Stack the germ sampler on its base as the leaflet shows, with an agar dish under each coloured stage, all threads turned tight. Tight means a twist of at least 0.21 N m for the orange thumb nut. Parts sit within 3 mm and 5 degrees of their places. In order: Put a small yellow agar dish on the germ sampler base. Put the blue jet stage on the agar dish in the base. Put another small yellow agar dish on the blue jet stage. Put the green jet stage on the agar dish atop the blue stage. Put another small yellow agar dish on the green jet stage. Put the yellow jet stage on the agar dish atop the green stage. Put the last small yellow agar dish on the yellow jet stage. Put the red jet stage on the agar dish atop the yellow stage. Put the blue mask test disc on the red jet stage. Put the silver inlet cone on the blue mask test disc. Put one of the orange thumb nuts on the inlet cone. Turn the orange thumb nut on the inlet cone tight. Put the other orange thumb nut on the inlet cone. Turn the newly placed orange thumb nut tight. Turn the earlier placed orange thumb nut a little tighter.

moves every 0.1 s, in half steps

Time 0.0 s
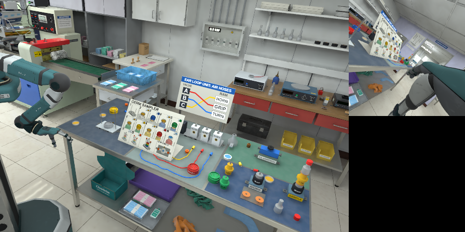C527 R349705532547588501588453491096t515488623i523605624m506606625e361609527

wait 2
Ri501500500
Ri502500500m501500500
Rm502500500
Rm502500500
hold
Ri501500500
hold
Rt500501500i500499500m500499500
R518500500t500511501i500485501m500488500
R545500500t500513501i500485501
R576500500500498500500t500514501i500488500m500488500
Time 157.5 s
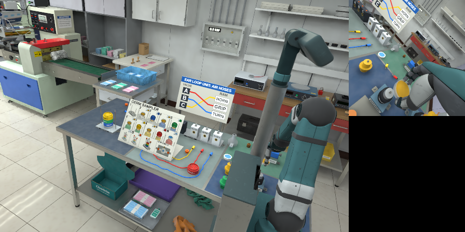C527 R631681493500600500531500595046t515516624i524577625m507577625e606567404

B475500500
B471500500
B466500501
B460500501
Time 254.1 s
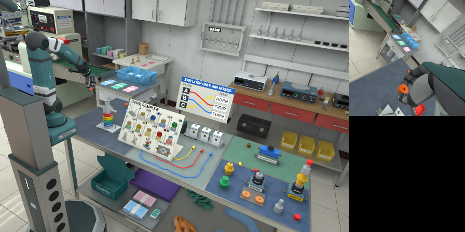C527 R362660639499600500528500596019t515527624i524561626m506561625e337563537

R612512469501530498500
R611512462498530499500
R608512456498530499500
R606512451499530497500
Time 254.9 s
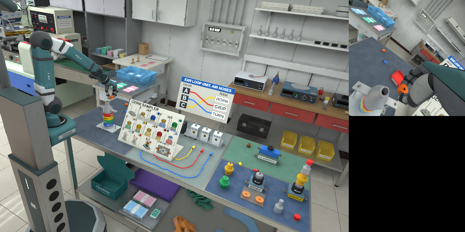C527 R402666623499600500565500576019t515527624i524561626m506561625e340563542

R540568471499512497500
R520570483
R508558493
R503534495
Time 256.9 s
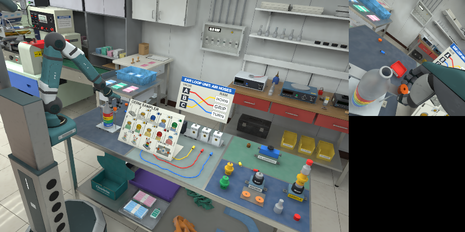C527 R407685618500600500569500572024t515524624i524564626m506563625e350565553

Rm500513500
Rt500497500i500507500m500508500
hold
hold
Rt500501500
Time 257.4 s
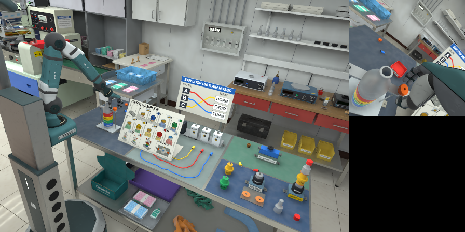C527 R407685618500600500569500572041t515519624i524575626m506575625e350565553

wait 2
R504498506
R514500516
R514500521500498500500
R504500518
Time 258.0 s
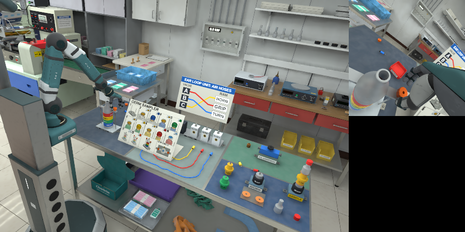C527 R408685621500600500569500573045t514515625i524575626m506575625e352566555

R498500517500496500500t501505500
R498502517t502508500
R502500519500498500500t502510500
R504500518t502512499
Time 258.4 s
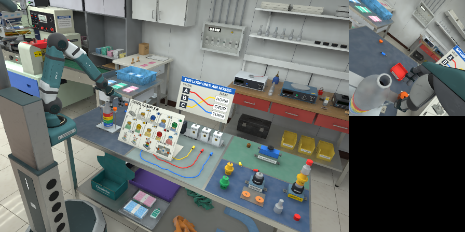C527 R408685623499600500567501574048t515512625i524575626m506575625e353566557

R510500516t501514499
R513500514t500515499
R517500511t497515498
R517500506t494514498
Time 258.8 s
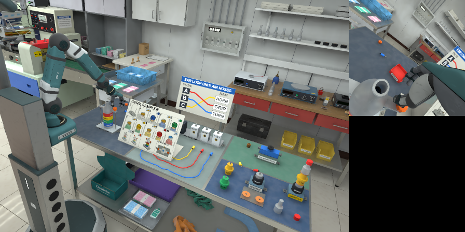C527 R410685626499600500567501574040t522520625i524575626m506575625e354567558

R516502499501502498500t491509498
R516500495t489505499
R513500491500502500500t490499500
R508502488500504500500t493495500
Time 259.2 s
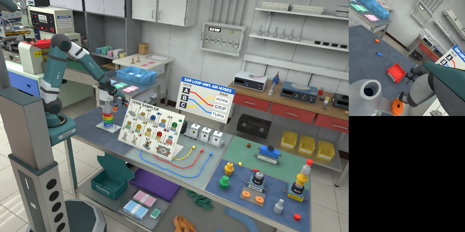C527 R413685626500600500569500573029t515531623i524575626m506575625e355567559

R505502485t495492501
R502502483500502500500t497489501
R497502483500502500500t498488502
R493502483t500486502
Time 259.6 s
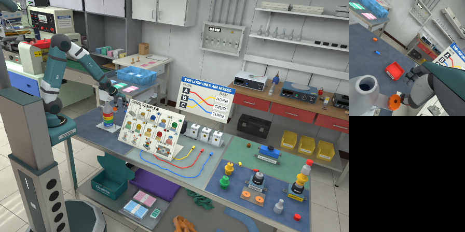C527 R414685623500600500570500571032t510528622i524575626m506575625e355567558

R488502485t502486502
R485502486t505486502
R485502490t507488501
R484502496500498500500t509491501
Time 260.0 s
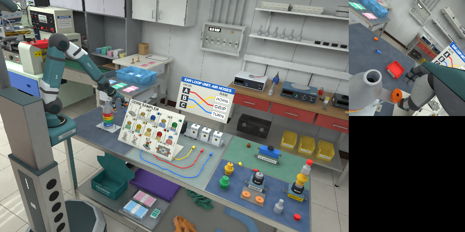C527 R412685620500600500570500571045t509515624i524575626m506575625e354566556

R484500501t509496501
R485500503500498500500t508501501
R487500507500496500500t507504500
R490500511t503506500
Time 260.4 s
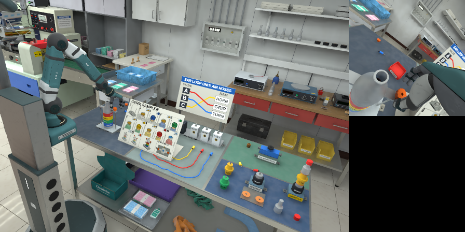C527 R409685621500600500569500573049t518511625i524575626m506575625e352566556

R493500514500496500500t501506500
R496500516t500508499
R501500516500498500500t500509499
R505500516t499510499
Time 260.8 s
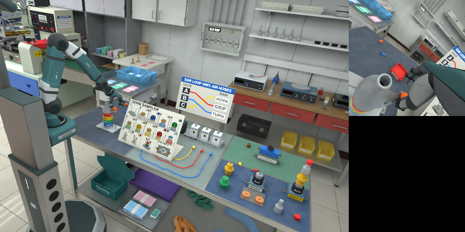C527 R408685624500600500567500574047t519513625i524575626m506575625e353566557

R508500515t498510499
R512500513t497511499
R516500508t495512499
R518500505500502500500t493511499
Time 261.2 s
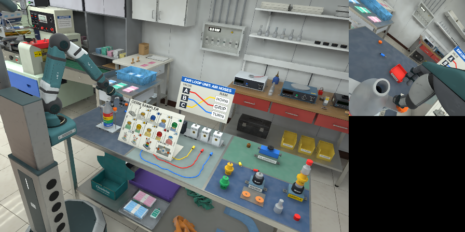C527 R410686626500600500567500574041t522519624i524575626m506575625e354567558

R518500500500502500500t491508499
R518500496500502500500t489507499
R513500491500502500500t487502499
R509500487500502500500t489497500
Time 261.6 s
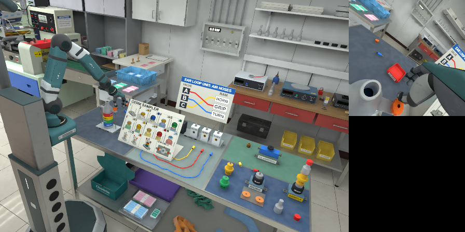C527 R413685626499600500569500572030t516530623i524575626m506575625e356567559

R505500485500502500500t492493500
R504502484500502500500t495490501
R499502484500502500500t498488501
R493502483t500488502
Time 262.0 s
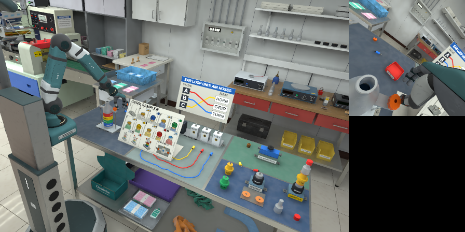C527 R414685623500600500570500571033t508527623i524575626m506575625e355567558

R489502486t503488502
R486502488t505489502
R487502491t507491501
R485502495500498500500t509494501
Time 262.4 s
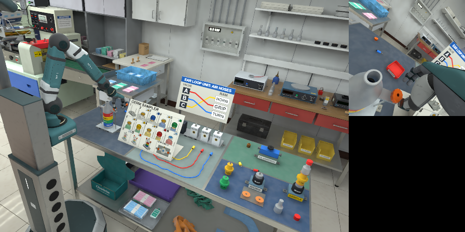C527 R412686621500600500570500571044t508516624i524575626m506575625e354566556

R484500501t510497501
R484500505500496500500t509500500
R487500509t508503500
R490500511500496500500t506506500
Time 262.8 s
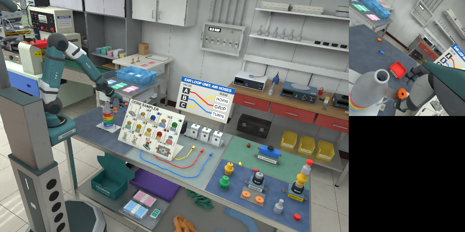C527 R409686621500600500569500573049t517511625i524575626m506575625e353566556

R494500512t503507500
R497500514500498500500t501507499
R501500516500498500500t499508499
R505500516t499509499
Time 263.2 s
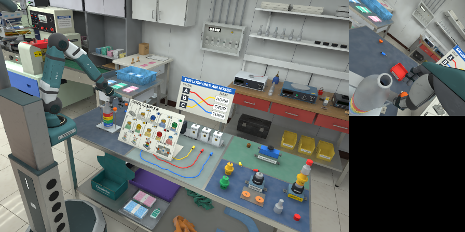C527 R408686624500600500567500574046t520514625i524575626m506575625e353566557

R510498516t497509499
R512500513t496510499
R516500508t494510499
R518498505501502498500t493510499
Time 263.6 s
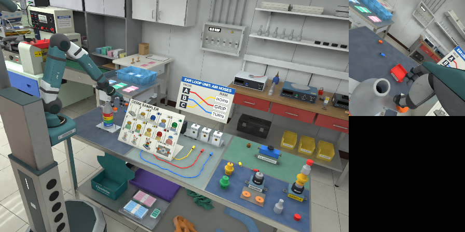C527 R410686626500600500567500574041t522519624i524575626m506575625e355567559

R518498500t491507499
R518500496500502500500t489507499
R513500491500502500500t487502499
R509502487500502500500t488497500
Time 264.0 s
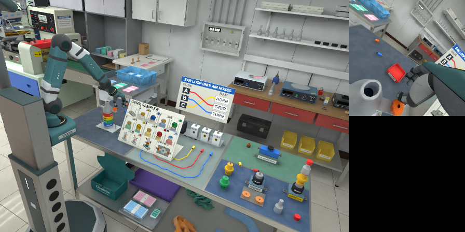C527 R413686626500600500569500572031t517529623i524575626m506575625e356567559

R505502485500502500500t491493501
R502502483500502500500t494491501
R497502483500502500500t497489502
R493502483t500488502
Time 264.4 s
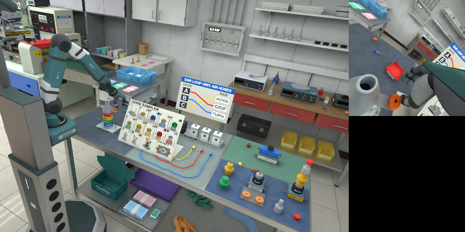C527 R414686623500600500570500571033t508527623i524575626m506575625e355567558

R489502486t503488502
R488502487t506489501
R487502491t507492501
R485502495t509495500
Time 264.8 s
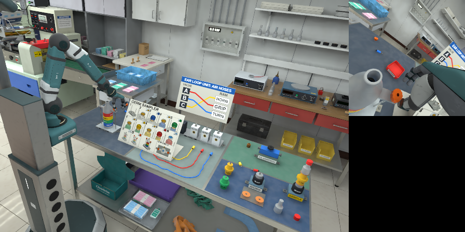C527 R412686620500600500570500571044t508516624i524575626m506575625e354567556

R484500501500498500500t509498500
R486500506500496500500t509501500
R490500506t507503500
Rt506506500
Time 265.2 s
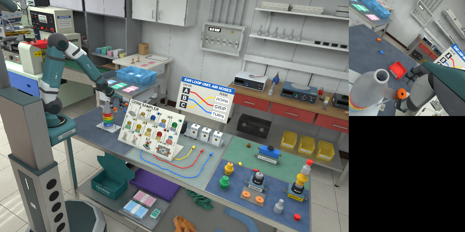C527 R409686621500600500569500573049t515511624i524575626m506575625e353566556

R499500502t504507500
Rt503508500
Rt502509500
R501500503500500500500t502510499
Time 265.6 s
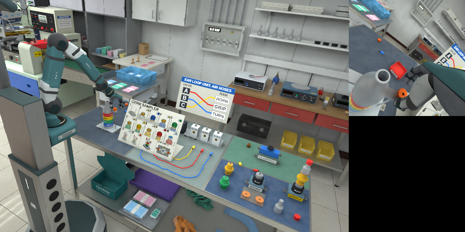C527 R409686621500600500569500573047t517513625i524575626m506575625e353566556

R499500506500498500500t501511499
R496500512t501511499
R499500515500496500500t500512499
R500500518
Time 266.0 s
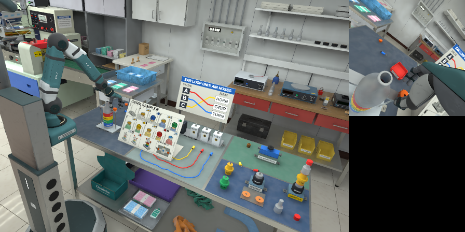C527 R408686622500600500568500574045t518515625i524575626m506575625e353566557

R504498518t499513499
R510498516t498513498
R513500514t496512498
R514500512t494511498
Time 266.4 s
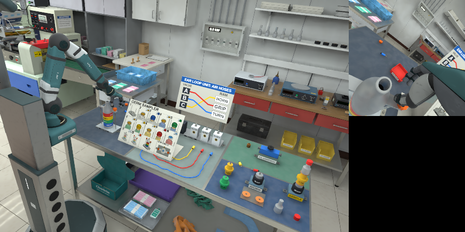C527 R409686625500600500567500574037t521523624i524575626m506575625e354567558

R514500507t492506499
R517500502501502498500t490505499
R517500497t489501499
R513500493500502500500t491496500
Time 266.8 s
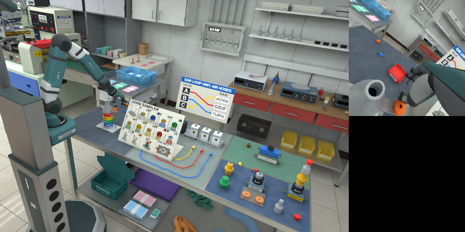C527 R412686626500600500568500573029t516531623i524575626m506575625e355567559

R510502489500502500500t493493501
R507502486500504500500t496490501
R505502485t497488501
R502504483500502500500t499487502
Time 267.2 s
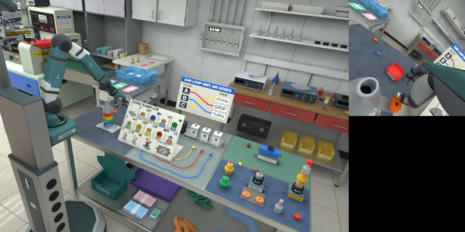C527 R414686624500600500570500571032t511528623i524575626m506575625e356567559

R496504482500502500500t501486502
R491504482t502486502
R488504485t505486502
R487502486t507487501
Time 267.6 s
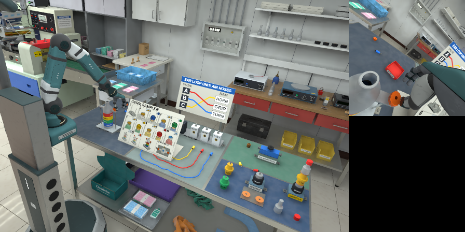C527 R414686622500600500571500571040t507520624i524575626m506575625e355567557

R485502490t509490501
R485500495500498500500t510495501
R486500502t509500500
R487500504500498500500t507504500
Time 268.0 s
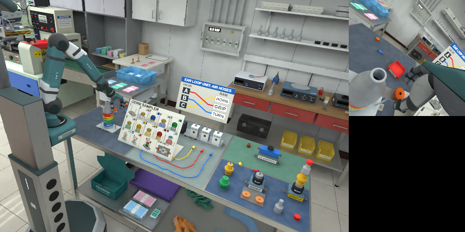C527 R410686621500600500570500572050t517510625i524575626m506575625e353566556

R487500507500496500500t503506500
R490500511500496500500t501507500
R493500514500496500500t500507500
R496500516t499508499
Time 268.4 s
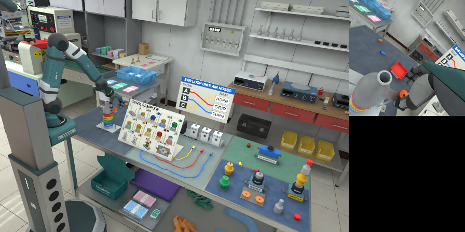C527 R408686622500600500568500574047t519513625i524575626m506575625e353566557

R501500516500498500500t498508499
R505500516t498509499
R509500513t497510499
R512500511t496511499
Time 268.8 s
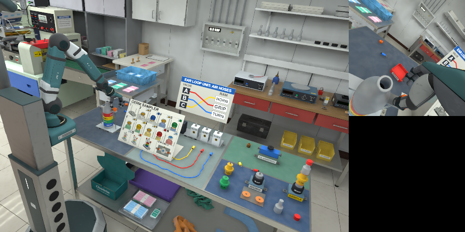C527 R408686625500600500567500574046t520514625i524575626m506575625e354567558

R516500508t495511499
R517500506500502500500t492512499
R519500503t490511498
R517502497500502500500t488508498
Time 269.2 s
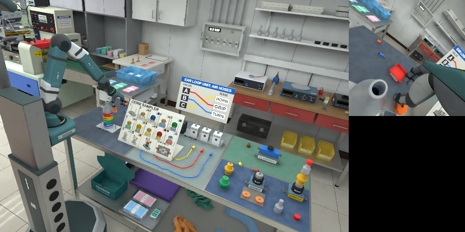C527 R411686626500600500568500573035t523525624i524575626m506575625e355567559

R513502491500502500500t486502499
R508502488500502500500t489496500
R505502487500502500500t492493501
R502504483500502500500t496490502
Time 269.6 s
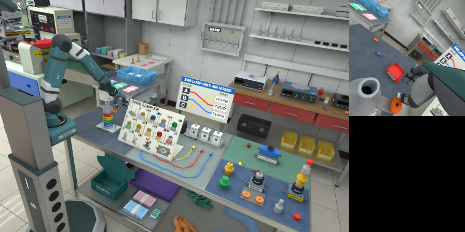C527 R414686625500600500570500572030t510530622i524575626m506575625e356567559

R500504482500502500500t499489502
R496504482t501488502
R490504484t503487502
R487502486t505487502
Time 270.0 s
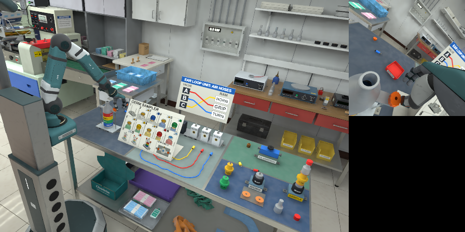C527 R414686622500600500570500571037t507523624i524575626m506575625e355567558

R485502490t507489501
R486502493t509492501
Rt510496500
Rt509500500
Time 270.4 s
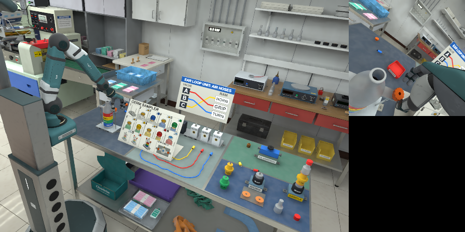C527 R411686620500600500570500571048t511512625i524575626m506575625e354567556

Rt508503500
Rt507505500
Rt507507500
R500500496t506509500
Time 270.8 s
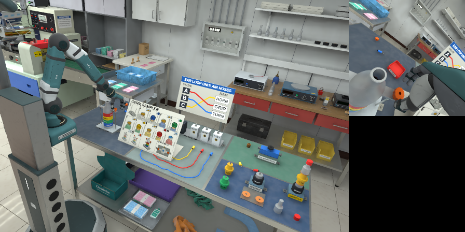C527 R411687620500600500570500571049t515511625i524575626m506575625e354567556

R502500487500502500500t506510500
R501492485500504500500t504508500i500502500m500501500
R503474490t502506499
R502460496t501505499m500501500
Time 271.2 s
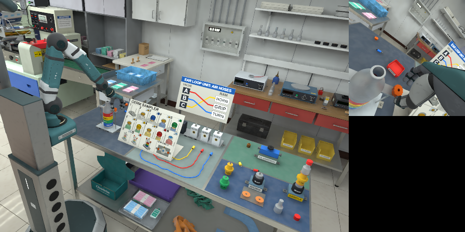C527 R411684618500600500571500570043t519518625i524576626m506576625e352566554

R501456498t500504499
R501468498t497499500
R501484498t496497501
hold
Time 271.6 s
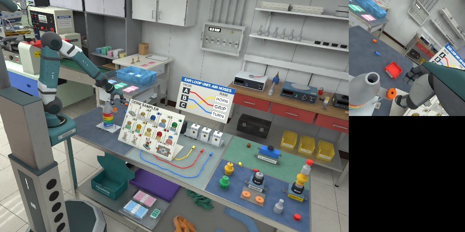C527 R411678618500600500571500570042t517519624i524576626m506576625e348565550

Rt498498500
hold
hold
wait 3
R498486513500498500500
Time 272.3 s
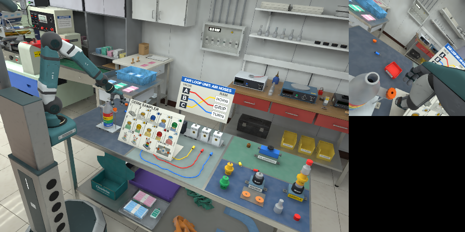C527 R411678618500600500571500570044t515517624i524576626m506576625e348565550

R497478532500494500500
R498494562500488500500
R496520588499484502500
R497534604500484500500
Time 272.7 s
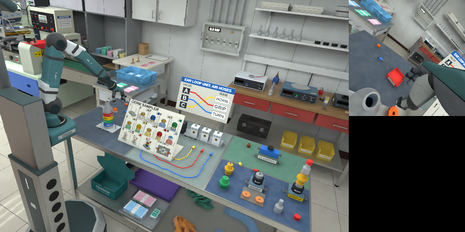C527 R411678632500600499565501576044t515517624i524576626m506576625e351566555

R494536605500484500500
R492536604500484500500
R491536605503486499500
R491536605503486499500
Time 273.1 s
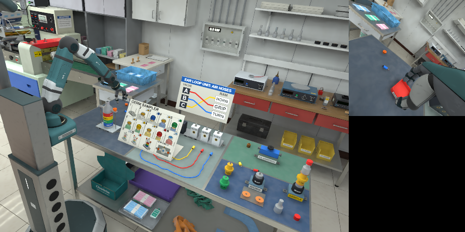C527 R410685653500600499556501583044t515517624i524576626m506576625e360572571

R491536605503488499500
R492536604502488501500
R494536605502490501500
R494536605503490499500
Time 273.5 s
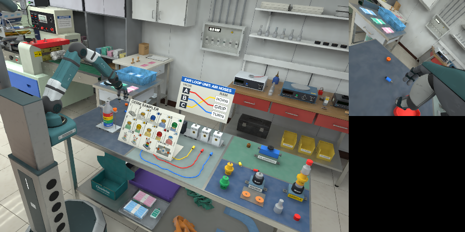C527 R409693674499600499549501587044t515517624i524576626m506576625e365582586

R492536604503490499500
R494536605501490498500
R494536605501490498500
R494536605503492499500
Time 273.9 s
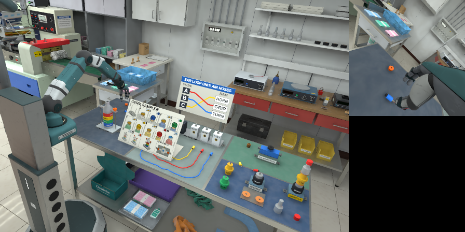C527 R408700695500600499543501590044t515517624i524576626m506576625e367596600

R492534604503492499500
R495534603503494499500
R495536603503494499500
R497542599503494499500
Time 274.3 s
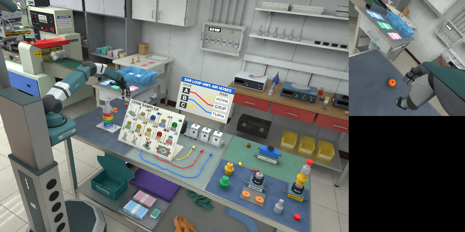C527 R407708716500600499538501592044t515517624i524576626m506576625e368616613

R496548588503494499500
R497554555
R498552521
R500532504
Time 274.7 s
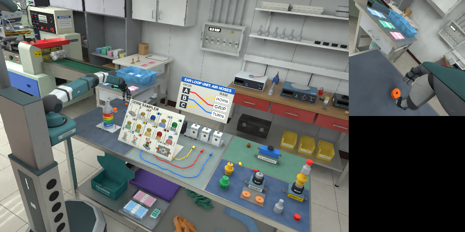C527 R406718726500600499536501593044t515517624i524576626m506576625e369638619

hold
R502502501500500500500
R500500500
hold
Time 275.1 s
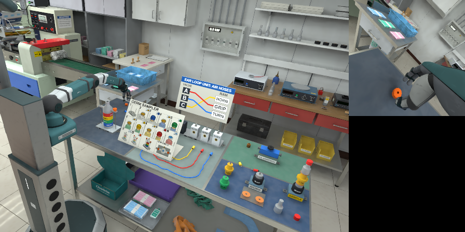C527 R406719726500600500536501593044t515517624i524576626m506576625e369640619

hold
hold
R501516498
R501532498t500505500i500494500m500495500
R500540500
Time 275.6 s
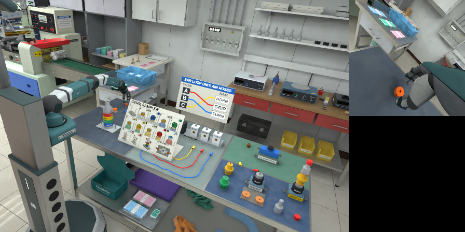C527 R406723726500600499536501593039t515519624i524573626m506573626e369642619

R502536501t500505500i500493500m500495500
R500522500t500504500i500493500m500495500
Rt500504500i500493500m500495500
Rt500504500i500493500m500495500
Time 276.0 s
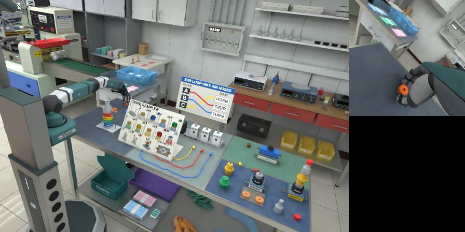C527 R406727726500600500536500593027t515524624i524565626m506567626e369646620

Rt500504500i500493500m500495500
Rt500505500i500493500m500495500
Rt500499500i499498499m500494500
Rm500494500
